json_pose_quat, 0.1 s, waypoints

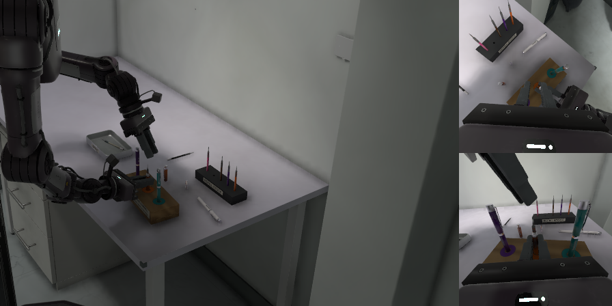R 349 96 75, 84 50 -21, 51 -86 0, 10. L 361 117 158, 37 -29 -88, -51 -86 8, 22. Base. Camera 204 -1386 998, 22 85 -48, 97 -22 6
{"right": {"position": [0.349, 0.096, 0.075], "rotation": [0.167, -0.750, -0.207, -0.606], "gripper": 0.010}, "left": {"position": [0.361, 0.117, 0.158], "rotation": [0.099, 0.938, -0.246, 0.221], "gripper": 0.022}, "base": [0.000, 0.000, 0.000]}

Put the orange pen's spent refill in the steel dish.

{"right": {"rotation": [0.166, -0.750, -0.203, -0.607], "gripper": 0.000}, "left": {"position": [0.346, 0.098, 0.130], "rotation": [0.107, 0.887, -0.375, 0.248]}}
